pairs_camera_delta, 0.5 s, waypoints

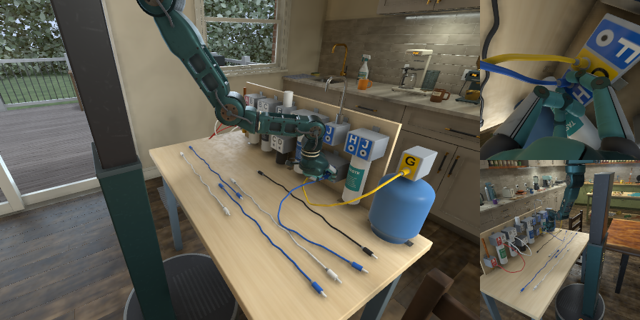R 318 67 890, 58 49 65, 63 -78 3, 30, tips 0 29 107, 18 10 153, -17 10 153. Base. Camera 579, 0 -89 -46

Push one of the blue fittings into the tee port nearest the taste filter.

position x=-16 y=+6 z=-7 grip=-1 thumb thumb_x=+0 thumb_y=+0 thumb_z=+0 index index_x=+0 index_y=+0 index_z=+0 middle middle_x=+0 middle_y=+0 middle_z=+0 | base forward=+0 left=+0 turn_left=+0.0
